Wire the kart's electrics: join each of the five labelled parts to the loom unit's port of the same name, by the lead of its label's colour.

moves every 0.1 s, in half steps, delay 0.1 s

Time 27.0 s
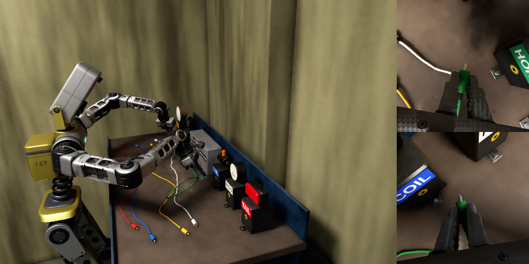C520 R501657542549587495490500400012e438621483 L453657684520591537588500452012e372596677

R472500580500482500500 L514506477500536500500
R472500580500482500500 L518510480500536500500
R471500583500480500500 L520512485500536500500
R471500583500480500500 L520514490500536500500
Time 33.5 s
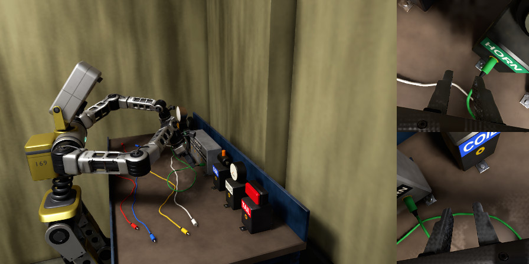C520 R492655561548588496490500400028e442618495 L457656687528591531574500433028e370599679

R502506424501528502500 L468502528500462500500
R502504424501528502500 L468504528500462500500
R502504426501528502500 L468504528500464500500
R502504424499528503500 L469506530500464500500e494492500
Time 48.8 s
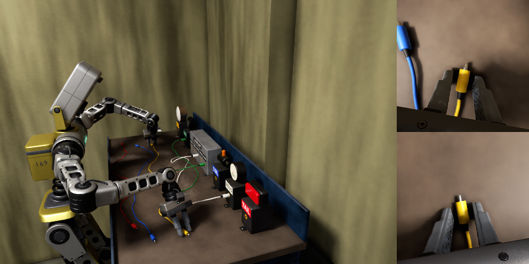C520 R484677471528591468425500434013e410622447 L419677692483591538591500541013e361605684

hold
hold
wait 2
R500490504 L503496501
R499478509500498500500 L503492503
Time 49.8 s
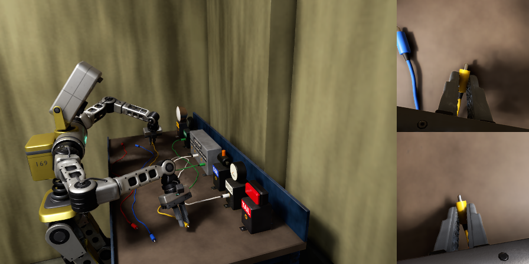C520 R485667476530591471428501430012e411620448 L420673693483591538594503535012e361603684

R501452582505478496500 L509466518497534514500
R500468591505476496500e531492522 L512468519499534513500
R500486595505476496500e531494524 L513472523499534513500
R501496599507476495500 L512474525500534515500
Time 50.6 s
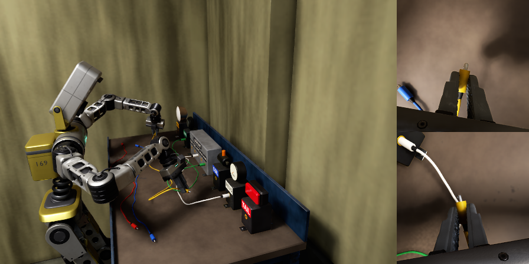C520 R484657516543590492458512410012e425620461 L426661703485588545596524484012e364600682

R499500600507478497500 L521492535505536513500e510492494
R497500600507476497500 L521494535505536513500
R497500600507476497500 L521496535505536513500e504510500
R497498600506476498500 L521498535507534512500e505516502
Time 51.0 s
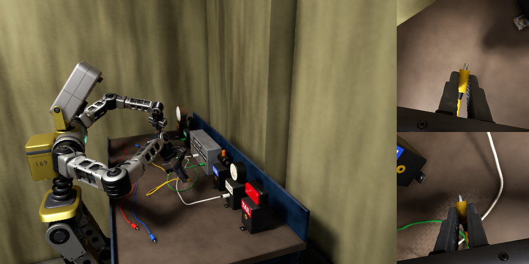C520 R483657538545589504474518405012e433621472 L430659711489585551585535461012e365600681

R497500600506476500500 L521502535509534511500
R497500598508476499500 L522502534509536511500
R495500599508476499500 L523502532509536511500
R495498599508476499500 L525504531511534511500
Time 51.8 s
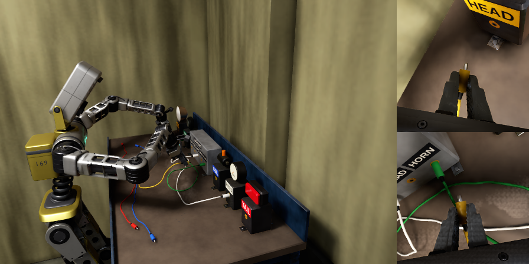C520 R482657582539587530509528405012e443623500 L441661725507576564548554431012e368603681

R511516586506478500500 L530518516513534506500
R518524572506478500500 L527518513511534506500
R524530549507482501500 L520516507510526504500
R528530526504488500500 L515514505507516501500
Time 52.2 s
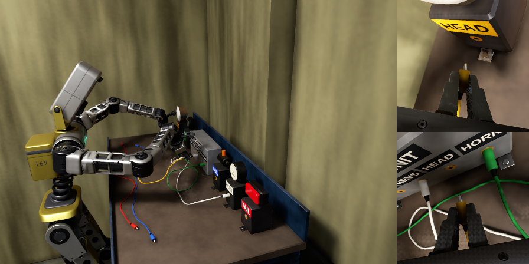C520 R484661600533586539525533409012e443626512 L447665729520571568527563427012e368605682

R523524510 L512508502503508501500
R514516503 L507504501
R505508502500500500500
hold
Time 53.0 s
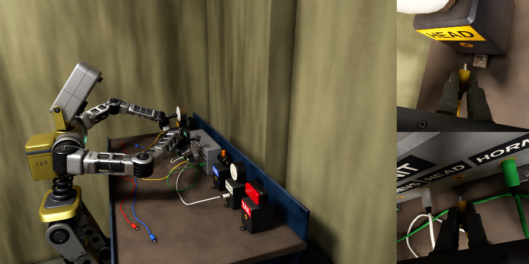C520 R490666603531585542528534410012e443627515 L450666730523569568523564427012e370607681

R529502501 L527498513
R517500504 L516500507
R509498505 L510498503
R510500503 L510498503
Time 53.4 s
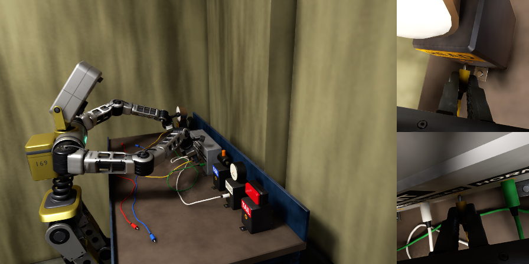C520 R494666604531585542528534410012e443627518 L454666732523569568523564427012e374608678

R516500502502500499500 L516500502499502498500
R522500502501500497500 L523498504501502497500
R532500504501502493500 L530498505502504495500
R543498504503504490500 L539498506501506493500
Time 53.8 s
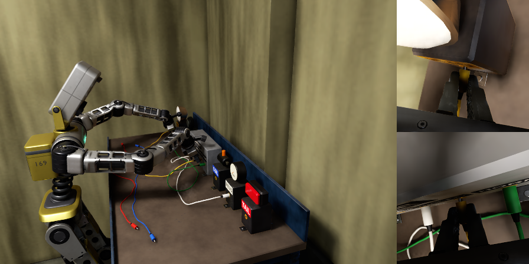C520 R496666604531585542529534410012e442627520 L457666732523569568523564427012e377609677

R538498502 L534496504
hold
L532496504504506494500
R535498501 L534496504
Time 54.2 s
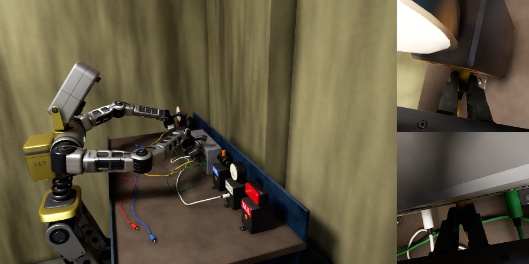C520 R497666604531585542528534410012e442627521 L457666732523570568523564427012e378610676

hold
R533498502503504492500 L529498503
R515500500502502495500 L513498501501504497500
R499500498502502499500 L497500499500500500500
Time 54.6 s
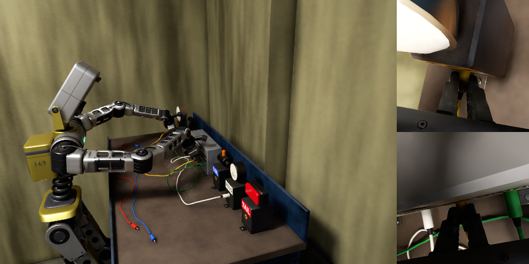C520 R497666604531585542528534410012e442627520 L457666732523570568523564427012e378609676

R495500498500500500500 L495500498
hold
hold
R499498498500500500500 L497500497 B500500500
hold
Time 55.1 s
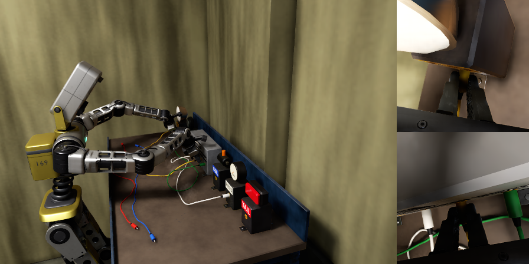C520 R497666604531585542528534410012e443627519 L457666732523569568523564427012e376609678

hold
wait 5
R499500498500500500516 L497500497500500500516
hold
hold
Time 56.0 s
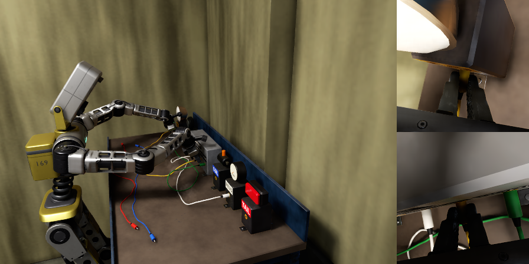C520 R497666604531585542528534410028e443627519 L457666732524569568523564427028e376609678

R499500503
hold
R495496498 L497500499
R488490492 L494496496
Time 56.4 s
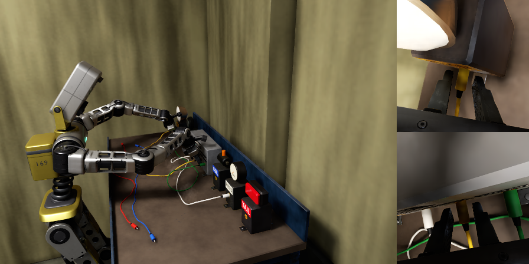C520 R496666604531585542528534410028e443626519 L456666732523569568523564427028e376608678

R481478484500504500500 L487490490498496501500
R474466474498508501500 L485484484496490500500
R469460456496512500500 L482482477495480498500
R467464440496518500500 L476480473492470497500
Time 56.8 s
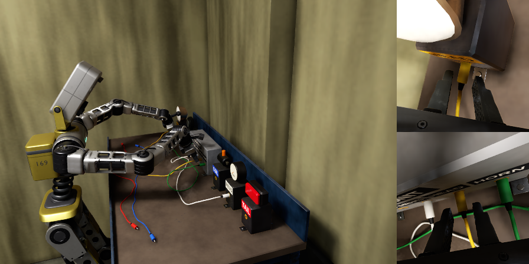C520 R492660599533585540525533409028e444624511 L454663729520571568527563427028e374606678

R469474428496522500500 L472480473490466496500
R472484421496522500500 L469484471490464496500
R475494417494522500500 L467488472491464493500
R479500416494524500500 L467488472491464493500
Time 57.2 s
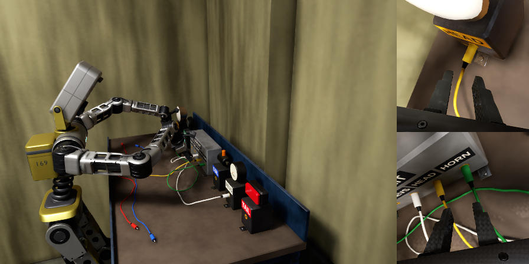C520 R485655583539586532510530405028e443622496 L447659723505575566548556432028e374603678

R479502416494524500500 L464492474491464493500
R481504415494524500500 L464494474491464493500
R481506415494524500500 L462496474493462492500
R479506416493522503500 L462498474494462491500
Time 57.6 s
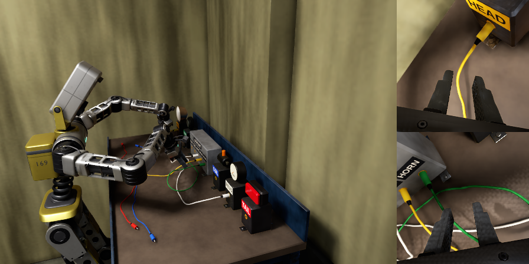C520 R481656565544587520493526404028e439621483 L440658717492579561568549445028e373602679

R478504414493522503500 L462500474494464490500
R480502413494524502500 L461500477494464490500
R479504416494524502500 L461500477494464490500
R479504416494522502500 L462502476496464489500
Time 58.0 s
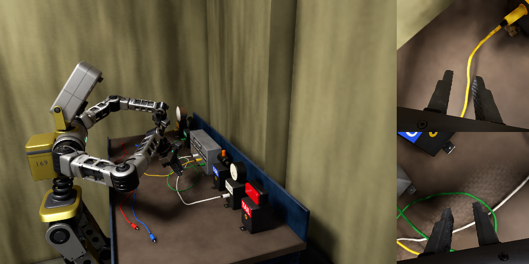C520 R476656546546589508476521405028e433621471 L431658712483583554584541464028e369601681

R479504416494522502500 L462504476496464491500
R478504414494524502500 L461502477496464491500
R479504416493524503500 L461502477497464488500
R479502416493522503500 L462502476499464487500
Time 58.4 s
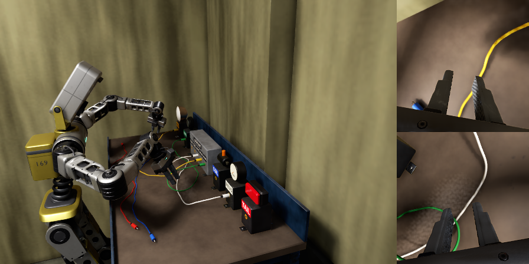C520 R472657527545589497459517410028e425620460 L423658707476586546594533488028e363602683

R479502416494522502500 L462504476500462489500
R476504415495524504500 L464504476500462489500
R476504415495524504500 L464504476502464488500e473498509
R476504415495524504500 L463506478502464488500
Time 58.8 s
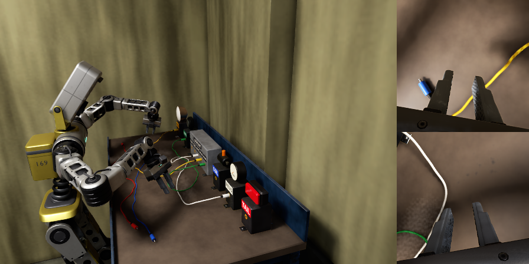C520 R467658508541590486444512418028e414619450 L415659701472588539596524515028e358602685

R476504415495522504500 L463508478503464490500
R477504417495522504500 L465510477503464490500
R477508417495524504500 L467512477504464490500
R475512417495524504500 L467514477504462490500
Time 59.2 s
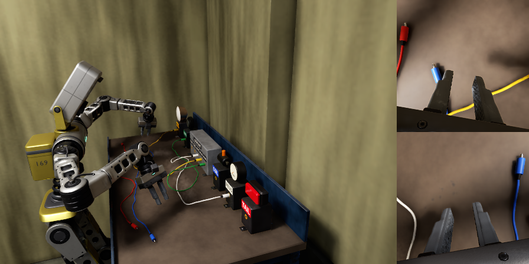C520 R462659490535590476430508429028e402617442 L407661696470589533590515541028e351604687

R477516423495524504500 L468516479504462490500
R478520429496522506500 L473518481507464491500
R481524441496522506500 L478518483508464493500
R484524455495522504500 L484514487508464493500
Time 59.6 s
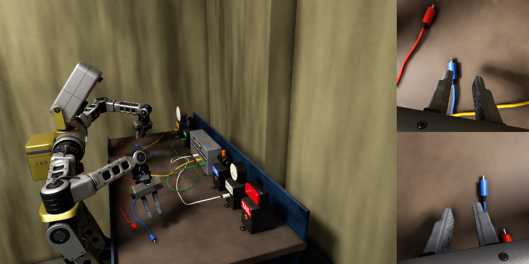C520 R457663473527591468419503442028e392616438 L400664692468590528576507565028e347606688

R490520470497520503500 L488512492506470493500
R493514481499514503500 L491508495504480494500
R496508491499508503500 L497504497503488497500
L499500498
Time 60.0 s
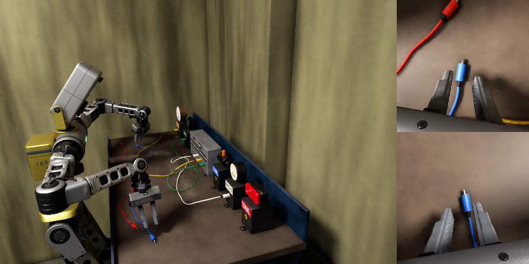C520 R455667467520591463412500452028e391616438 L398666690467591526562500578028e346607689

hold
hold
R500502500 L500502500
R501514497 L497514503
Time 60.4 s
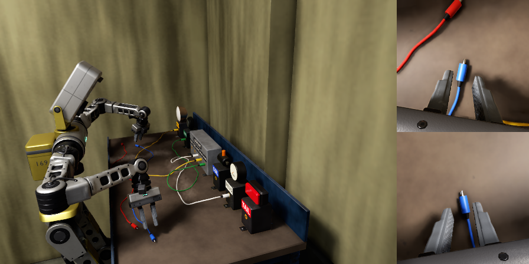C520 R455667467520591463412500453028e391616438 L398666690467591526561500579028e346607689

R501526493 L493528505
R505536491500502500500 L491538506
R505540491 L491540506e498504501
R504532494 L493532505
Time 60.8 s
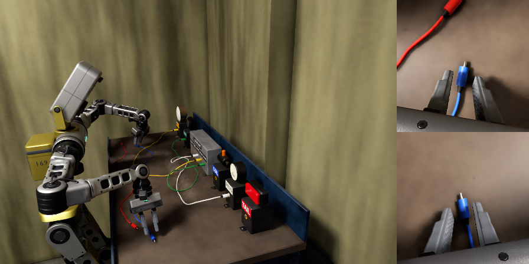C520 R456674466519591462411499454028e392616438 L396674691466591526561500579028e345609689

R502520495 L497520503
R501510497 L499512503
R500504500
hold
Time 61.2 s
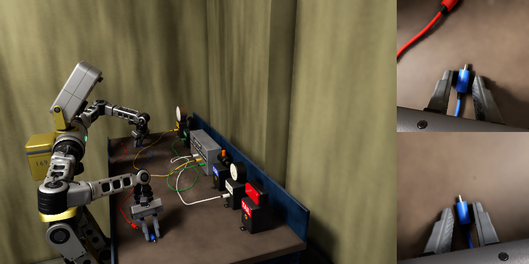C520 R456677465519591463411500454028e392616438 L396677691467591526561500579028e345609689

R500500500
R500500500500500500472 L500500500500498500472
hold
L500500500500500500500
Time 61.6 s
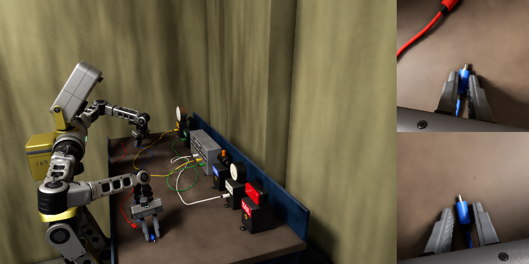C520 R456677465519591463411500454013e392616438 L396677691466591525560500580012e345609689

hold
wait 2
R501494502 L501494497
R504486505 L503486497500502500500
R506474509500496500500 L509474494500506500500
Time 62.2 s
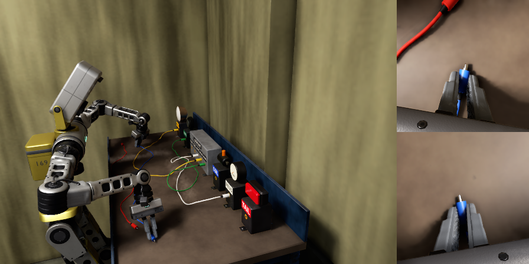C520 R456676465519591462411500454012e392616438 L396676691467591526561500579012e345609689

R508462514500492500500 L512466493500512500500
R510454520500486500500 L518458491500522500500
R515452526500480500500 L523452487500532500500
R518454534500476500500 L529454482500536500500
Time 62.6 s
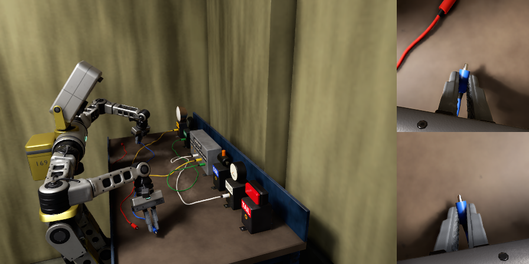C520 R458668469522591464415500447012e394616439 L399668689470591530570500571012e346607689

R520460539500476500500 L533460480501536502500
R524468544500478500500 L539468478501536502500
R528474547500478500500 L543474474500536500500
R527482552500476500500 L546480471499536498500
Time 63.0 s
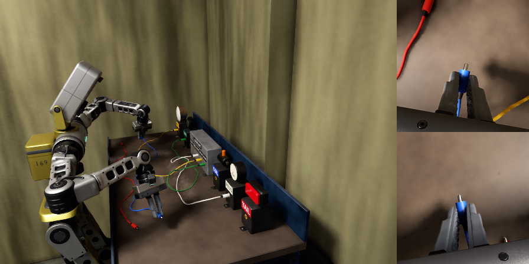C520 R463660478528591469426500433012e401617442 L407660685479590537587500549012e351603687

R528490553500476500500 L547486468499536498500e530480488
R529496555500478500500e541502522 L547494468500536500500e517484493
R529498555500478500500 L547498468500538500500e533488487
R529498555500476500500 L549500467500536500500
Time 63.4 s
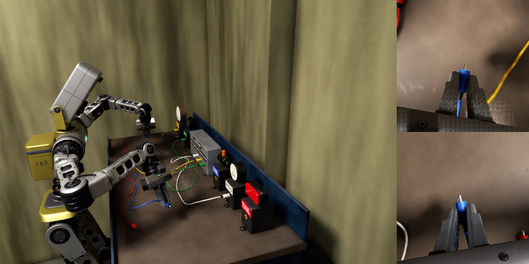C520 R469658490533591474439500421012e410618447 L417657678491591541597500523012e358600685

R529502555502476499500 L549500467500536500500
R529502555502476499500 L549500467500536500500
R529500555500478500500 L549500467500536500500
R527500556500478500500 L549500465498536501500
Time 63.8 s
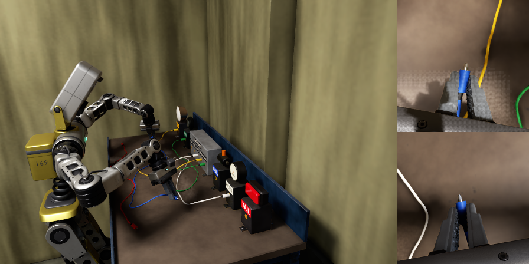C520 R475658502537591481454500411012e418618453 L428657671502590543600500495012e365598681

R527500556500476500500 L549500465497536499500
R526500554499476498500 L549500465499536498500
R527500556501476497500 L549500465500536500500
R529500555502478499500 L549500465500536500500
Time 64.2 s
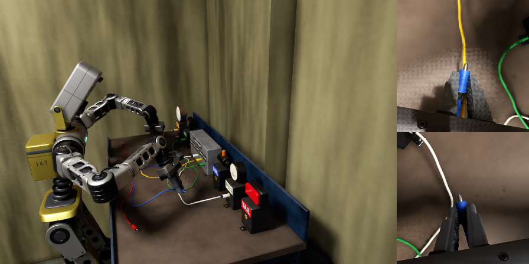C520 R481658514540591487471500404012e425619460 L439657663513591540595500468012e372598678

R529500555500478500500 L549500465499536498500
R527498556500476500500 L548500463499538498500
R526498554500476500500 L548500463500538500500
R526500554500476500500 L548500463500536500500
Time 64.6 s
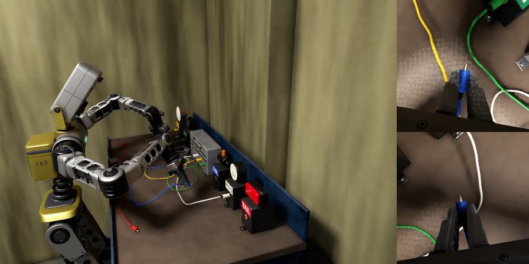C520 R487657526542591495488500401012e431620467 L449657655524591535582500443012e377599675

R529502555500478500500 L549500465500536500500
R531504555500478500500 L549504467500536500500
R530506553500476500500 L550508469499536498500
R531510550502476499500 L552512473499536498500
